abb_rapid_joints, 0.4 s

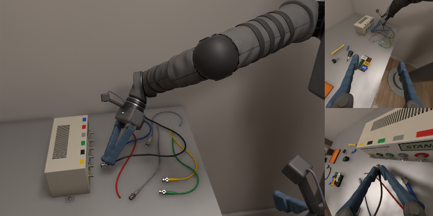R joints 89 -14 125 97 109 103 -130, 627 -345 46, 68 40 -62, 12 -89 -44, 8. L joints 61 50 -49 103 -95 87 -72, 527 116 265, 2 -78 -62, -100 1 -5, 124. Camera 809 368 726, -37 -73 -57, -89 46 -1
T_ROB_R: MoveAbsJ [89.4,-14.1,125.2,96.7,109.0,102.8,-130.1], vmax, fine, tool0;
T_ROB_R: g_MoveTo 7.7;
T_ROB_L: MoveAbsJ [60.6,49.5,-48.6,102.7,-95.4,86.8,-72.3], vmax, fine, tool0;
T_ROB_L: g_MoveTo 124.0;

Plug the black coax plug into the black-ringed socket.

T_ROB_R: MoveAbsJ [92.5,-17.5,129.1,103.2,117.3,97.3,-112.9], vmax, fine, tool0;
T_ROB_R: g_MoveTo 5.1;
